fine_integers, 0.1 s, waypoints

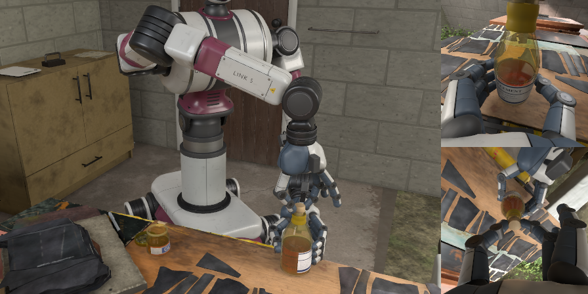R 671 -69 164, 1 5 -100, 9 99 5, 17, tips 0 -18 144, 23 78 145, 0 16 146, -23 78 145. L 667 -64 48, 76 -61 -22, -63 -78 0, 60, tips 0 40 145, 23 -37 147, 0 -37 146, -23 -38 147. Camera 1315 -582 625, -83 42 -38, 45 89 0
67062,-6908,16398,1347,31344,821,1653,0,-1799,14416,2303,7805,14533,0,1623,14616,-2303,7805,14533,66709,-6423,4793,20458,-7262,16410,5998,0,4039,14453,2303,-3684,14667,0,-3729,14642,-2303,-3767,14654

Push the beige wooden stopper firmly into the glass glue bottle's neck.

67149,-6933,15356,1356,31379,839,216,0,1140,12812,2303,7878,14442,0,-2792,11723,-2303,7878,14442,66693,-6399,4604,20569,-7272,16259,4509,0,592,13474,2303,-1821,14355,0,-1859,14338,-2303,-1796,14337
